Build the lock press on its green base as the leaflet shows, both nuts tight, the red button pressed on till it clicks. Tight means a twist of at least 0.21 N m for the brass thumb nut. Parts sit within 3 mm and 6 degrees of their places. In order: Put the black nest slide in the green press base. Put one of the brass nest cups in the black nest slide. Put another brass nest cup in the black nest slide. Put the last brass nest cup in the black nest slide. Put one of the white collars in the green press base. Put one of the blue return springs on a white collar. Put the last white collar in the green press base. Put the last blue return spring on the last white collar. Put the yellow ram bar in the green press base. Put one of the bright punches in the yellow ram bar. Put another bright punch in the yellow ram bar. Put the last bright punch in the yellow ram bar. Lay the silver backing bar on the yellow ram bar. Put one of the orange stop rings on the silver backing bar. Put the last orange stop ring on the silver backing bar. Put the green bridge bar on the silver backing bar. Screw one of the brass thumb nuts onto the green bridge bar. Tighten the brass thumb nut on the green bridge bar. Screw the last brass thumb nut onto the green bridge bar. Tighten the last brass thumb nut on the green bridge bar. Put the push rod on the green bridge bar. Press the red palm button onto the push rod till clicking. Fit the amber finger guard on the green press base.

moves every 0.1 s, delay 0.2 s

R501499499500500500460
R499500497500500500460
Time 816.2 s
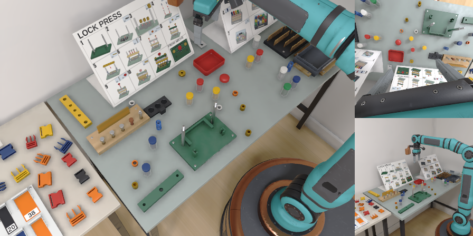C557 R524660431500600500452500412110

R495502495500501500460
R488510491500502500460
R480521486500504500478
R473534481500506500500
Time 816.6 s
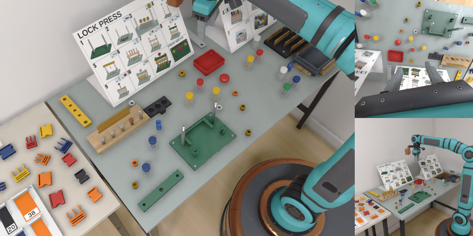C557 R523660430500600500451500413047

R468544476500507500500
R465550474500509501500
R465552474500510501500
R465553474500511501500
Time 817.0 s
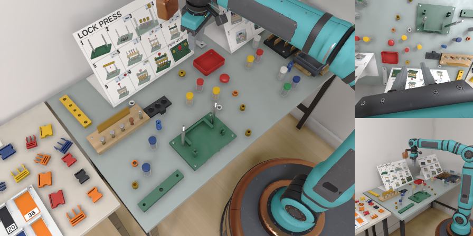C557 R515671425501600500446500416035

R465554475500511500500
R465555475500511500500
R466555475500511501500
R468556476500511501500
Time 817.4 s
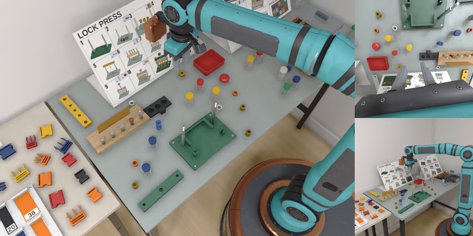C557 R503688417501600500437500423035

R471558478500511501500
R475558481500510501500
R479558484500509501500
R485549489500506501500
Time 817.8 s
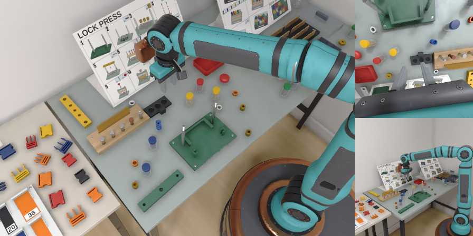C557 R493706410500600500428500431035

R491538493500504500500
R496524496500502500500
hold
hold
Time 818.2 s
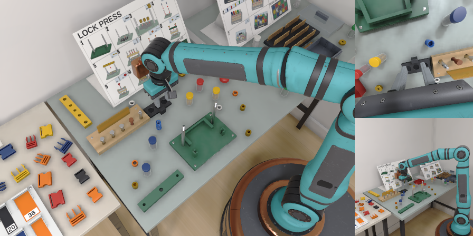C557 R488721407500600500423500436035

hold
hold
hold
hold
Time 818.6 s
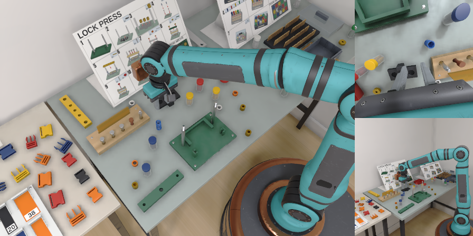C557 R488723407500600500423500436035

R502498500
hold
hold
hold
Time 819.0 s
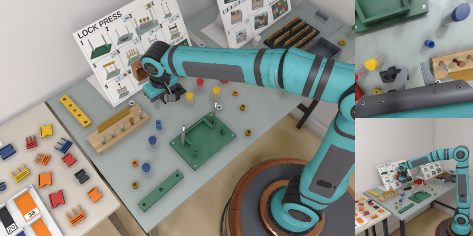C557 R488723407500600500423500436035

R501498500
R503496502500501500500
R507494506
R515495516500503500500
R523497526500504500500
R530501533500505500500
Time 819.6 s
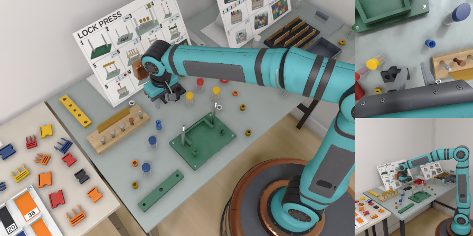C557 R489723407500600500422500437035

R531503535500505500500
R527504529
R519503521501502500500
R511501512
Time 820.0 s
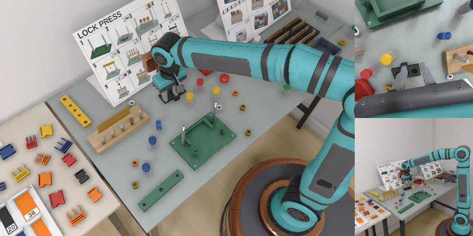C557 R495722415500600500420500440035

R506500506501501500500
hold
hold
hold
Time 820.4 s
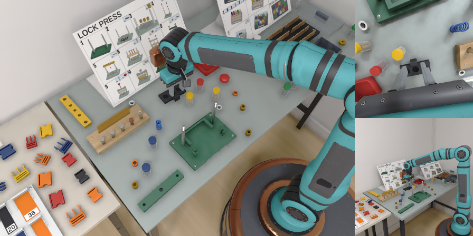C557 R501724422500600500418500442035

R500503499
R500508499
R500516499
R500521499
